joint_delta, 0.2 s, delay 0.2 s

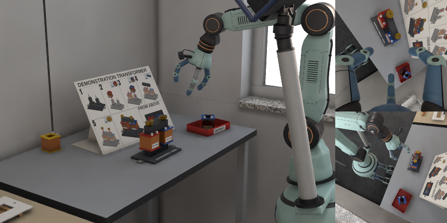R joints -5 -22 111 -2 55 64, 392 26 270, 40 2 -91, 48 -86 19, 88, tips 0 -52 147, 45 26 146, -45 26 147. Torso joints 110. Base. Camera -474 1721 717, 47 -84 -28, -87 -49 -1

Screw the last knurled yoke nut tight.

done
